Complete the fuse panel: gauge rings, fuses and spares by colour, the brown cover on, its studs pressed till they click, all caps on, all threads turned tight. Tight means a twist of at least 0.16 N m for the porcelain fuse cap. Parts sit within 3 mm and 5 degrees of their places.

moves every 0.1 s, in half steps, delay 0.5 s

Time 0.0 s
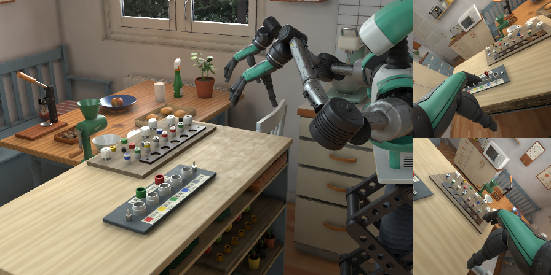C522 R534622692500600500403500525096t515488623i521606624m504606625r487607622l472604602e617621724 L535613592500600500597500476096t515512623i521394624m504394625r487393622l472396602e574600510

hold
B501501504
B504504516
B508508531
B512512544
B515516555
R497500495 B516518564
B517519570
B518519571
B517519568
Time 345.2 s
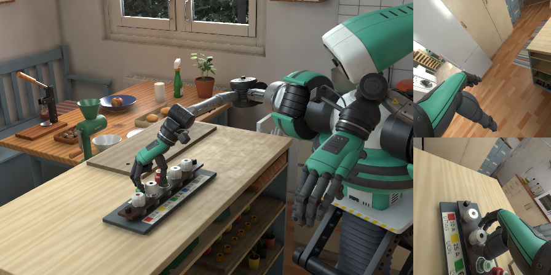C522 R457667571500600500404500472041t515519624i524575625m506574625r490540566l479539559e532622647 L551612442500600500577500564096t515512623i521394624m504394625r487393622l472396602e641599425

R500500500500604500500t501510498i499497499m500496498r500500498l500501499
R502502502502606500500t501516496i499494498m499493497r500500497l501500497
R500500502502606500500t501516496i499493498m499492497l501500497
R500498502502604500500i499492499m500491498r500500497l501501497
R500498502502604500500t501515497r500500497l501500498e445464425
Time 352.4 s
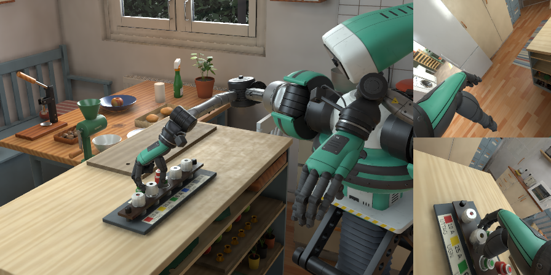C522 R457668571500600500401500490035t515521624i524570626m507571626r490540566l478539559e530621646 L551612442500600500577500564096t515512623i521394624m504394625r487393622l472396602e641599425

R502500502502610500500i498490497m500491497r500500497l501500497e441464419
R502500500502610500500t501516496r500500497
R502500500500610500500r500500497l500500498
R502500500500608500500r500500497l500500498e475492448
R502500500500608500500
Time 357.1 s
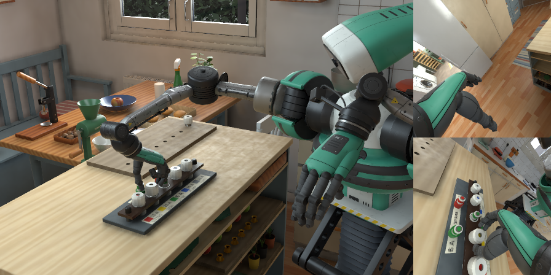C522 R457666570499600499577501564044t515517624i524576625m506575625r490540566l478539559e498604608 L551613442500600500577500564096t515512623i521394624m504394625r487393622l472396602e641599425

R500500500500398500500
R502502500500398500500
R502504500500398500500
R502504500500398500500
R502504500498398500500e577560573
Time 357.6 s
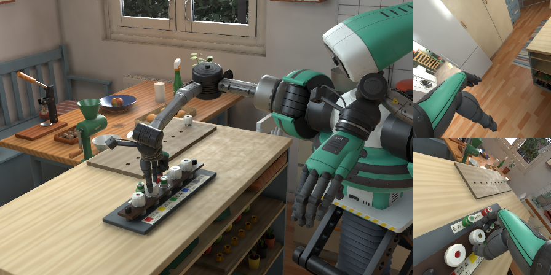C522 R458666570500600500490500599044t515517624i524576625m506575625r490540566l478539559e501603615 L551613442500600500577500564096t515512623i521394624m504394625r487393622l472396602e641599425

R502504500498398500500
R500504500498398500500
R500502502498406502500e570542537
R500502504498442502500
R500500502498480500500
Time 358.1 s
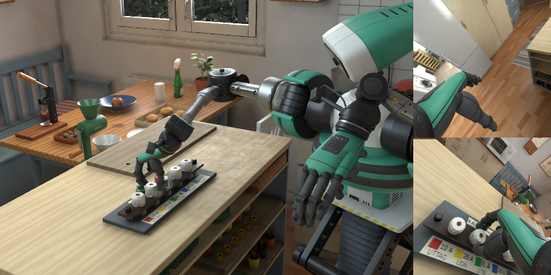C522 R458667570500600500412500548044t515517624i524576625m506575625r490540566l478539559e514611634 L551612442500600500577500564096t515512623i521394624m504394625r487393622l472396602e641599425

hold
R498500500498500500500
hold
hold
R502502500t500503500i500497500m500498500
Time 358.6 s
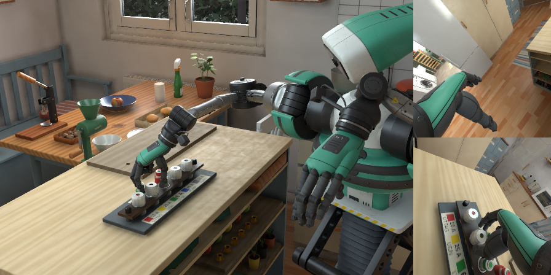C522 R458668570499600501403499475044t515517624i524576625m506575625r490540566l478539559e531623646 L551612442500600500577500564096t515512623i521394624m504394625r487393622l472396602e641599425

R502506500t500505500i500495500m500495500
Rt500505500i500495500
R500502502500508500500t500504500i500495500m500495500
R502502502500544498500t500499500i500495500m500495500
R502502500500580498500t500499500i500499500m500499500
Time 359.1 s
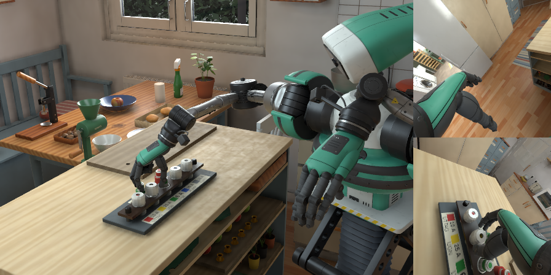C522 R457668571499600500403499475043t515517624i524576625m506575625r490540566l478539559e532623646 L551612442500600500577500564096t515512623i521394624m504394625r487393622l472396602e641599425

R500500500502598500500t501508499i499496499m500496499r500501499l500500499
R500502500502604500500t501518496i498492498m499492497r500500497l501500497
R502500500502604500500t502523494i498489497m499489496
R502500502502604500500i498489497r500500497l501501497
R500500502502604500500t502522494i498487497m500488496r500500497
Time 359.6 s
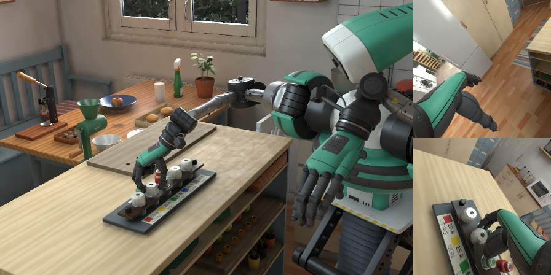C522 R458669571500600499400500497034t515521624i524570626m506571626r490540566l478539559e530622645 L551612442500600500577500564096t515512623i521394624m504394625r487393622l472396602e641599425

R500500502502604498500r500500497l500500498
R502500502502602498500r500500497l500500498e457474430
R502500500502602500500
R502500500500602500500r500501497l500501498
R502500500500602500500
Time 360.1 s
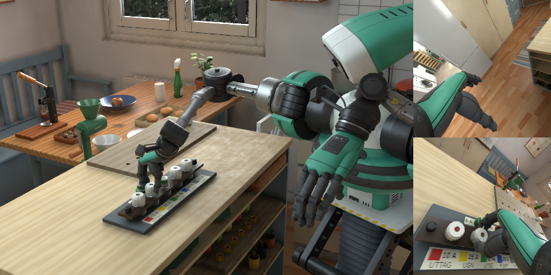C522 R458669570499600499441500581030t515524624i524569625m506570625r490540563l479540556e510610629 L551613442500600500577500564096t515512623i521394624m504394625r487393622l472396602e641599425

R502500500500602500500e488500472
R502498500500602500500t501522494m500490497r500501499l500501498
R502498500500602500500
R502500500500600500500
R502500500500600502500r499501499
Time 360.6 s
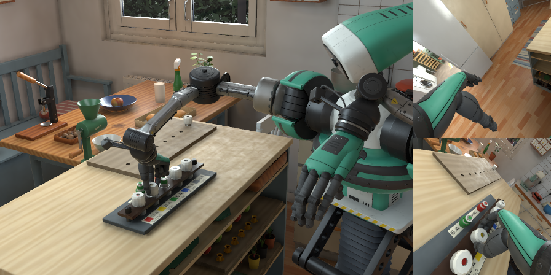C522 R458669570500600500534500594030t515524624i524569626m506569625r490540558l479541553e499605612 L551613442500600500577500564096t515512623i521394624m504394625r487393622l472396602e641599425

R502500500500602502500
R502500498498602500500
R502500498498602500500
R502500498500602502500
R500500498500602502500
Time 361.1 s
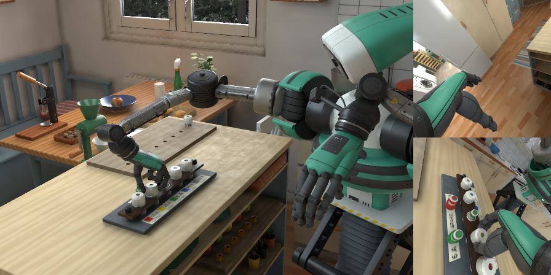C522 R458669571500600500597500526030t515524624i524569626m506569625r490541557l478542551e498607609 L551612442500600500577500564096t515512623i521394624m504394625r487393622l472396602e641599425

R500500498498602500500
R500500498498602500500
R500500498500602502500e573520567
R500498498500596502500
R498498498498560502500
